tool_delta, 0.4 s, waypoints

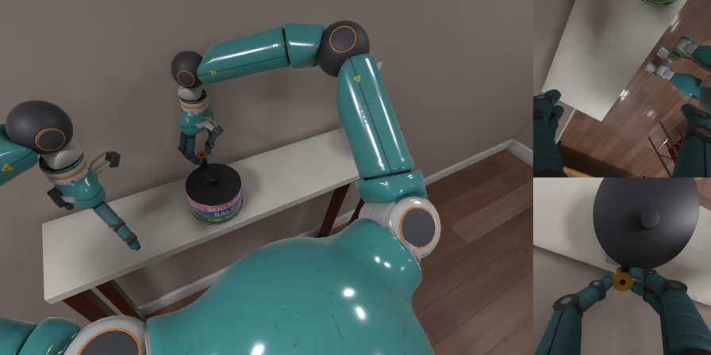R -140 538 553, 0 100 0, -62 0 -78, 22, tips 0 -21 146, 12 18 148, -12 19 147. L -291 500 309, 0 100 -1, 85 0 -53, 126, tips 0 88 137, 12 -87 138, -12 -87 138. Base. Camera 651, 4 75 66, 100 -6 0

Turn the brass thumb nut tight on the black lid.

R500499501500500506482t500532481i500477488m500476488 L500500500t500500500i500500500m500500500 B500500500
